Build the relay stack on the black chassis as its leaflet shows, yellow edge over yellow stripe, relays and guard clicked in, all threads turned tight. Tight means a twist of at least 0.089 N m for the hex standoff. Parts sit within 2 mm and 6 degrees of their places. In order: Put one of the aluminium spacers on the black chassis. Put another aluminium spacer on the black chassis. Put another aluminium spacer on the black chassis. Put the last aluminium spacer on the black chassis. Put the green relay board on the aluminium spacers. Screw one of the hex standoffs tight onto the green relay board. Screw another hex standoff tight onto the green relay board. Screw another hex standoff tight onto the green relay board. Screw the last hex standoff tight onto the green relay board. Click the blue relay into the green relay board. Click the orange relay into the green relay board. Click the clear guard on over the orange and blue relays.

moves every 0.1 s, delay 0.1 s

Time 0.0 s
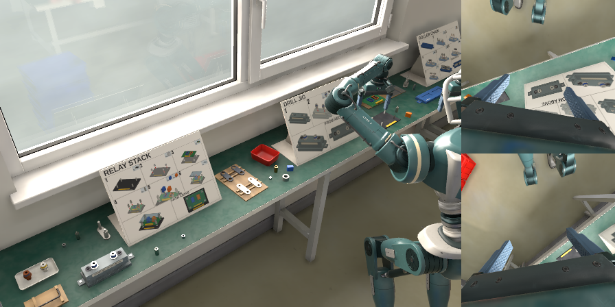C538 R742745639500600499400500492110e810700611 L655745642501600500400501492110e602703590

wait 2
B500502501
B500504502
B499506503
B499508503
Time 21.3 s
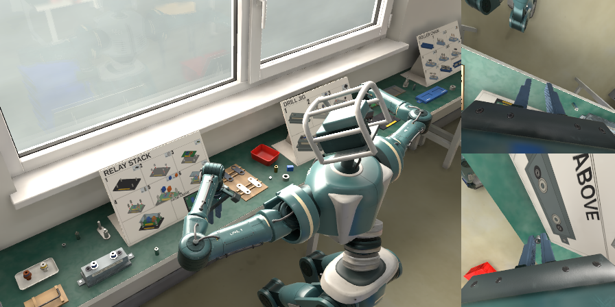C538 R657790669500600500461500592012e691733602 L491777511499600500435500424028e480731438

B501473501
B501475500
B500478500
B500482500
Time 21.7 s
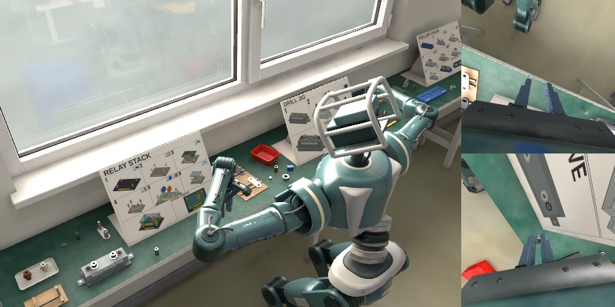C538 R665790676500600500461501592012e699733609 L499777518499600500436500424028e488731444

B500485500
B500489500
B500493500
hold
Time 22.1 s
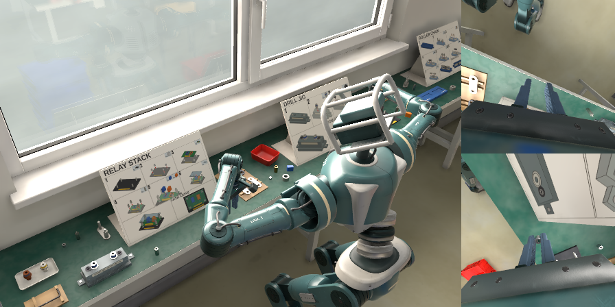C538 R669790679500600500461500592012e703733612 L503777521499600500436500424028e492730447

hold
hold
hold
R505500504500502500500
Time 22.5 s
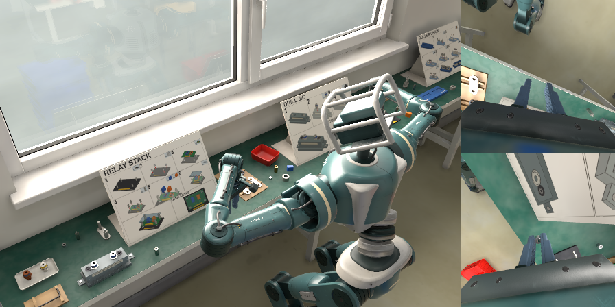C538 R669790679500600500461500592012e703733612 L503777521499600500436500424028e492731447

R512500509500504500500
R522500516500507501500
R532501522500511500500
R538501526500513500500
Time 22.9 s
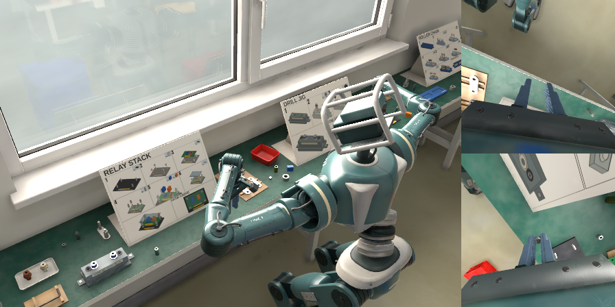C538 R678790685500600499471501596012e701732614 L503777521500600500436500424028e492731447

R538501528501513500500
R536504526501512500500
R531509522500511499500
R520512515500507499500
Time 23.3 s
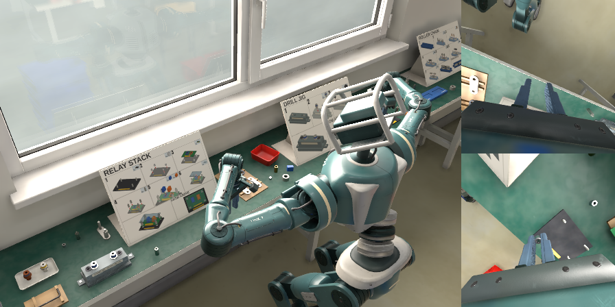C538 R694792696500600499489500599012e692731621 L503777521499600500436500424028e492731447

R510513508501503500500
R504509503501501500500
R501504501
R500502500
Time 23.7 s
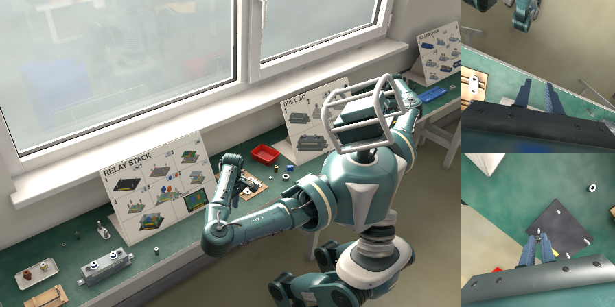C538 R696795698500600500492500600012e688733624 L503777521499600500436500424028e492731447

R500501500
hold
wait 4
R500503500
R499505500
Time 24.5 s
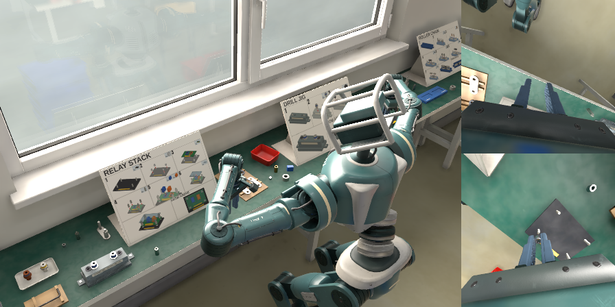C538 R696796698500600500492500600012e688733624 L503777521500600500436500424028e492731447

R499506501
R499506501
R499506500499500500500
R499505500
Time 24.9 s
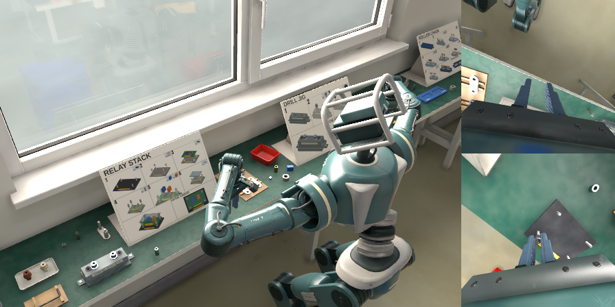C538 R696798698500600500492500600012e687735624 L503777521500600500436500424028e492731447

R500505500
R501505500
R500505500
R500507500
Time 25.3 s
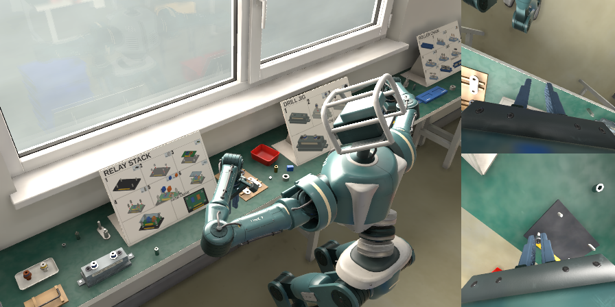C538 R696800698500600500492500600012e686735625 L503777521500600500436500424028e492730447

R500508500
R500507500
R500507500
R500507500
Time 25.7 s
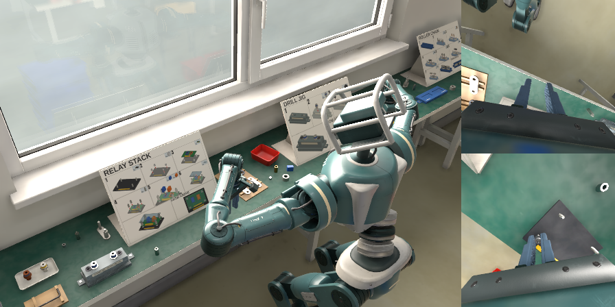C538 R696803698500600500492501600012e685737625 L503777521500600500436500424028e492731447

hold
R500501500
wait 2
R500501500500500500516
hold
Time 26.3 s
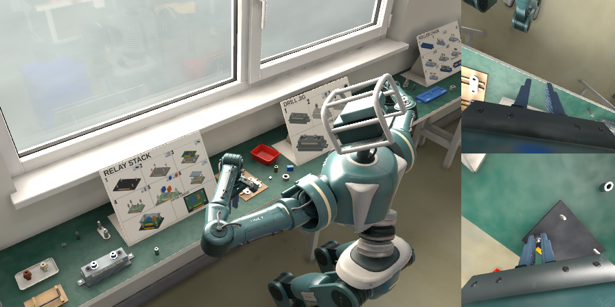C538 R696805698500600499492501600012e685737625 L503777521500600500436500424028e492731447

hold
hold
hold
hold
R500497500
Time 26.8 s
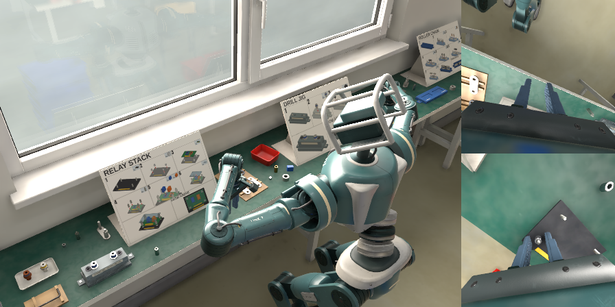C538 R696805698500600499492501600028e685737625 L503777521500600500436500424028e492731447

R500494500
R500487500
R500478500
R497473494500498500500
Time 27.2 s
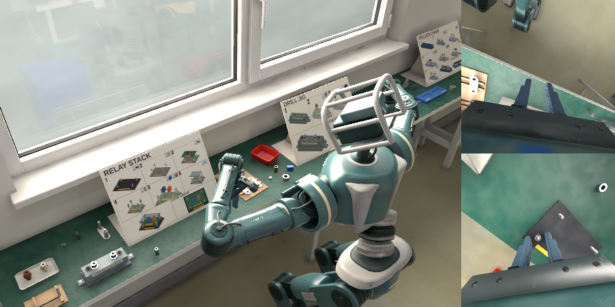C538 R696799698500600500492500600028e686735625 L503777521500600500436500424028e492731447

R489474485500493500500
R482477478500489500500
R476483471500486500500
R472488466500483500500
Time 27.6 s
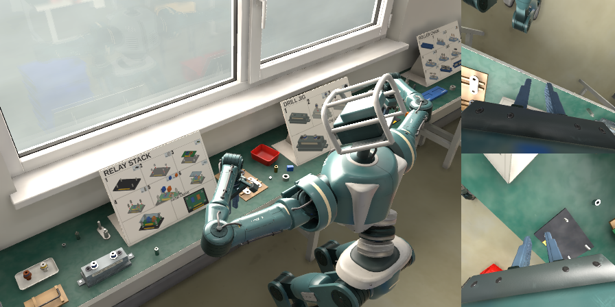C538 R688790690500600500477500597028e699732616 L503777521500600500436500424028e492730447

R470492463500482500500
R468494462500482500500
R468494462499482500500
R468494462499481500500
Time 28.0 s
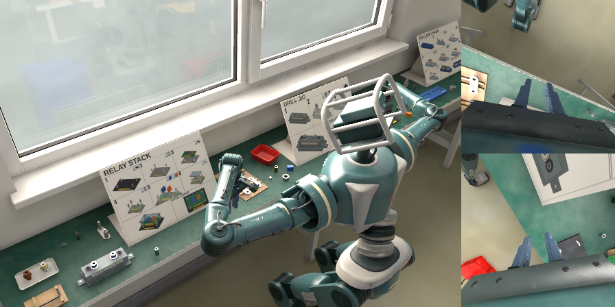C538 R675787674500600501453500588028e709736607 L503777521500600500436500424028e492730447

R468495462499481500500
R468495462499481500500
R469495462499481500500e504506495 Le499500500
R469495463499482500500e501505497
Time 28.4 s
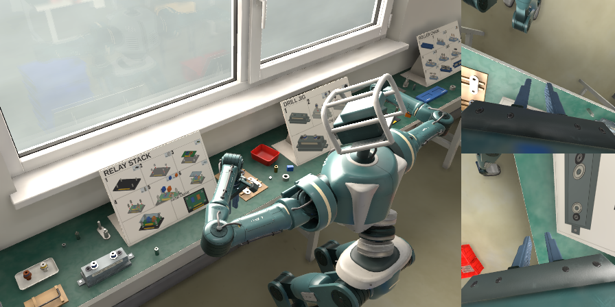C538 R662784658501600501430500572028e712738603 L503777521500600500436500424028e492730447

R468495463499482500500e500502500
R467495462498481500500
R468495462498481500500 L500501500
R468495463499481500500
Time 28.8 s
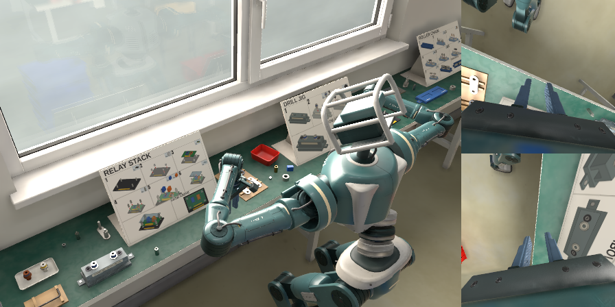C538 R648781642501600500414500550028e711738604 L503777521500600500436500424028e492730447

R468494462499481500500
R468494463499482500500
R470495465499483501500
R473496468499485501500
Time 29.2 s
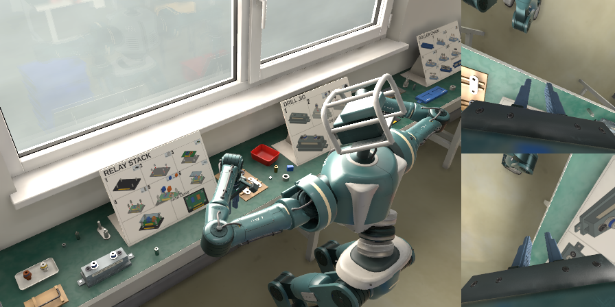C538 R635779626500600501403500526028e707734609 L503777521500600500436500424028e492730447

R480497476499488500500
R487498485499492500500
R494499493
hold
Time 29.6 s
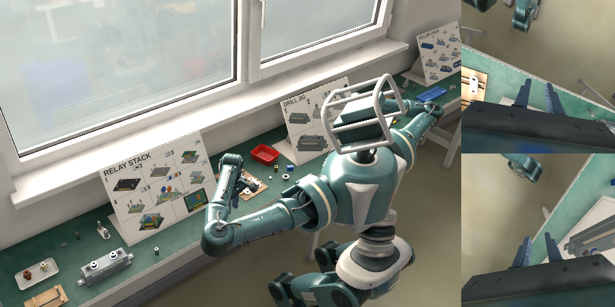C538 R629778619500600500401500514028e703732612 L503777521500600500436500424028e492730447

hold
R500500500
hold
B500501500
B500503500
B500506500
B500509500
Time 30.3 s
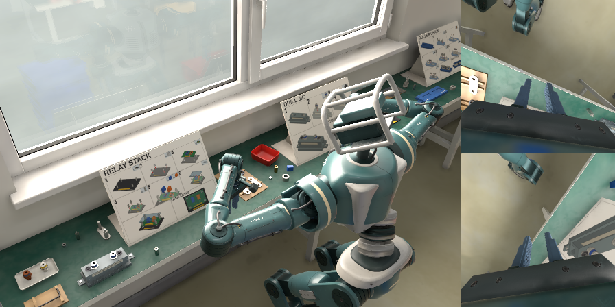C538 R629778619500600499401500514028e702732612 L503777520499600500436500424028e491730447

B500513500
B501516500
B501519500
B501522500
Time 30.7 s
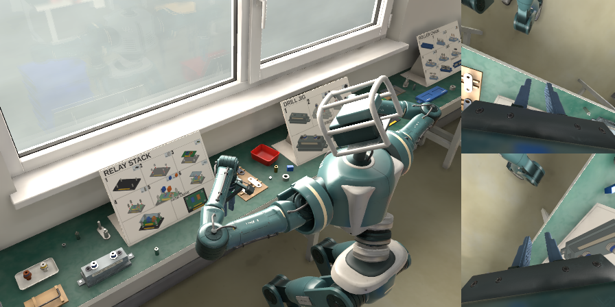C538 R624778615500600499401500514028e697732608 L498777517499600500436500424028e486730443

B500525501
B500527501
B500530500
B501532500
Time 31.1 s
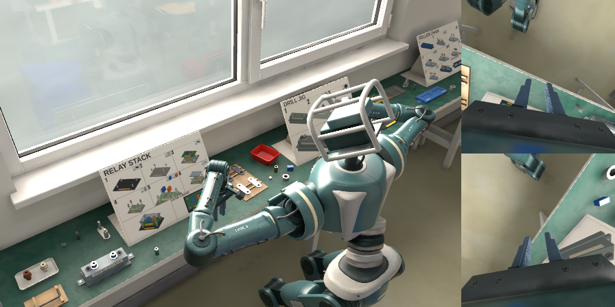C538 R615778608500600499401500514028e688732601 L489777510500600500436500423028e477730436

B501534500
B501535501
B501537500
B501538500
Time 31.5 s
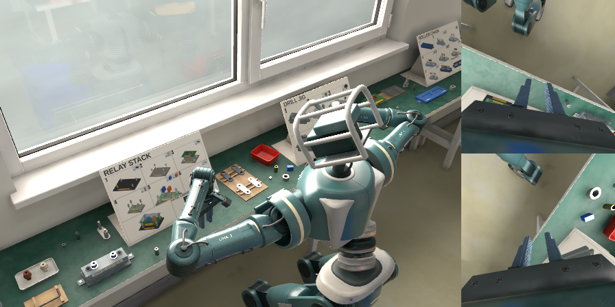C538 R603778600500600499401500513028e675732592 L477777501499600500436500423028e465730427

B501539500
B501540501
B501540501
B501540501
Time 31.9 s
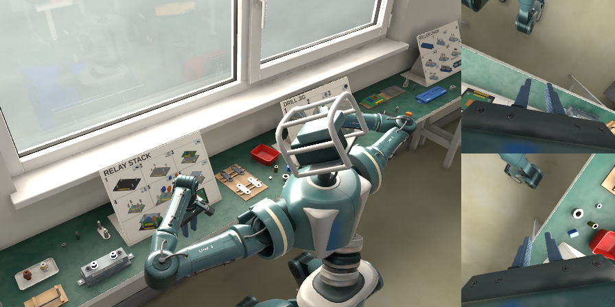C538 R589778590500600499401500513028e662732582 L464777491500600500436500423028e451730416

B501539500
B501539500
B500538500
B500537501
